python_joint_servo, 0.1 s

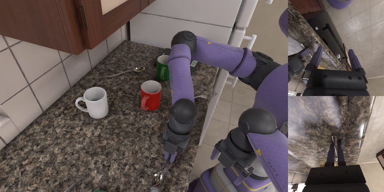R joints -64 144 59 113 89 -55 38, 375 -76 14, 20 15 -97, -60 80 0, 7. L joints 95 28 -76 125 95 -102 107, 276 36 82, 4 1 -100, -18 98 0, 68. Torso joints 339. Camera 564 167 548, -28 -68 -68, -93 37 1
right.servo_j([-1.112, 2.507, 1.029, 1.974, 1.555, -0.967, 0.666])
right.gripper.move(0.007)
left.servo_j([1.660, 0.487, -1.332, 2.184, 1.658, -1.782, 1.876])
left.gripper.move(0.068)
torso.move(0.339)

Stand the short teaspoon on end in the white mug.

right.servo_j([-1.072, 2.500, 1.046, 1.975, 1.610, -0.999, 0.634])
right.gripper.move(0.000)
left.servo_j([1.660, 0.487, -1.331, 2.185, 1.658, -1.782, 1.877])
